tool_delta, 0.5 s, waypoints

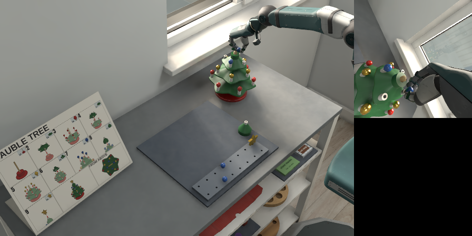R 257 989 1474, 12 97 21, -86 0 51, 10, tips 15 34 124, 24 59 126, 6 59 125. Camera 1195, 0 68 73, 100 0 0

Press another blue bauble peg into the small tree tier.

R501499504500500500490t502521492i498490496m499491496
